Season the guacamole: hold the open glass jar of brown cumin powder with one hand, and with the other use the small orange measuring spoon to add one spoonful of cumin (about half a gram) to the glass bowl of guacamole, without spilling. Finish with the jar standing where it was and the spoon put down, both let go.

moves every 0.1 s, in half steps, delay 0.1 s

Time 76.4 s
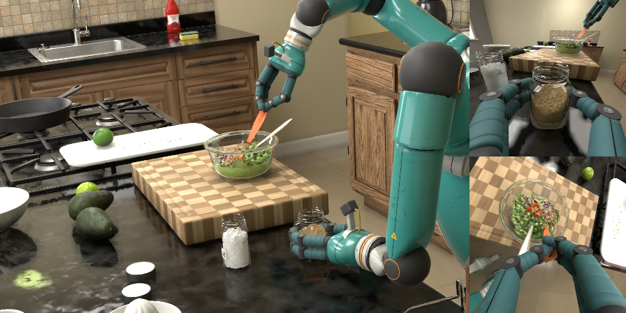C517 R513599673449586491436469570000t500499642i512500644m488504646e587551739 L527637571444510582583500556046t500535645i512471646m488472646e569557523

R504502499520468509500 L500500500
R504502497520470509500e507496503
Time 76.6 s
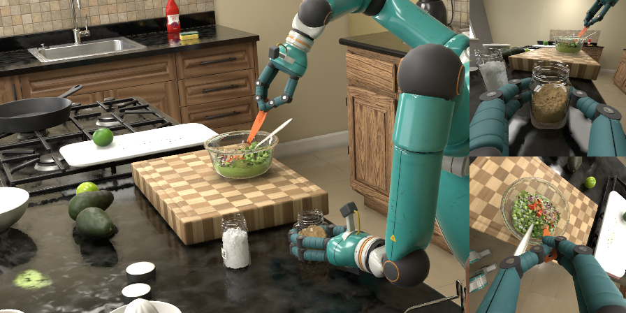C517 R513599673447584490429462560000t500499642i512500644m488504646e587551740 L527637572444510582583500556046t500535645i512471646m488471646e569557523

R502500498520470509500
R502500500520468509500
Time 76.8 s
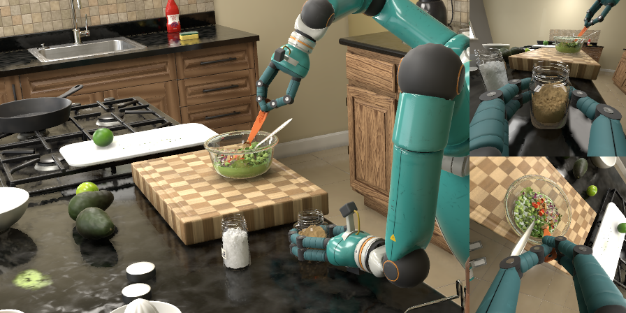C517 R514600673445583491424456548000t500499642i512500644m488504646e588551740 L527637571444510582583500556046t500535645i512471646m488472646e569557523

R502502502520468509500
R502502502518468509500
